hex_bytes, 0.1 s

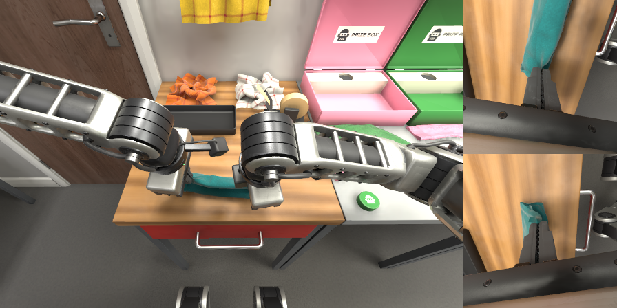R 52 381 211, 5 96 27, 15 26 -96, 2. L -97 380 233, 5 96 27, -11 27 -96, 2. Base. Head 0 52. Camera 1249, 0 79 62, 100 0 0

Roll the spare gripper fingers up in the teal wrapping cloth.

7F6824826800800800FFF7FB81D81E800800800FFF800800800800800
